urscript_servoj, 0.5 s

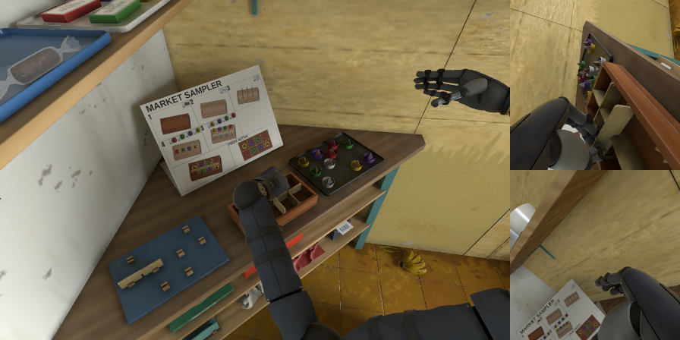R joints 70 27 -58 138 14 -90 145, 490 18 368, 52 84 -19, 85 -53 0, 96, tips 15 -12 123, 21 106 124, 4 106 125, -13 107 122, -28 104 102. L joints 27 48 -12 86 86 -66 -89, 606 356 62, 57 2 -82, -15 98 -9, 0, tips 15 -39 124, 23 -52 126, 7 -53 125, -10 -42 56, -22 -42 51. Torso joints 658. Camera 125 591 693, 65 -26 -71, -41 -91 -3
servoj([1.2227, 0.4722, -1.0205, 2.4003, 0.2410, -1.5783, 2.5370]) # right
rq_move(0) # right
set_thumb([0.015, -0.012, 0.123]) # right
set_index([0.021, 0.106, 0.124]) # right
set_middle([0.004, 0.106, 0.125]) # right
set_ring([-0.013, 0.107, 0.122]) # right
set_little([-0.028, 0.104, 0.102]) # right
servoj([0.4747, 0.8412, -0.2019, 1.5019, 1.4980, -1.1512, -1.5604]) # left
rq_move(255) # left
set_thumb([0.015, -0.039, 0.124]) # left
set_index([0.023, -0.052, 0.126]) # left
set_middle([0.007, -0.053, 0.125]) # left
set_ring([-0.010, -0.042, 0.056]) # left
set_little([-0.022, -0.042, 0.051]) # left
set_torso([0.658])

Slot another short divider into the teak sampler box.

servoj([1.2227, 0.4712, -1.0211, 2.3980, 0.2408, -1.5767, 2.5366]) # right
servoj([0.4700, 0.8202, -0.2154, 1.4591, 1.4929, -1.1416, -1.5935]) # left
set_thumb([0.016, -0.048, 0.121]) # left
set_index([0.023, -0.046, 0.124]) # left
set_middle([0.006, -0.049, 0.123]) # left
set_ring([-0.011, -0.042, 0.057]) # left
set_little([-0.021, -0.041, 0.052]) # left
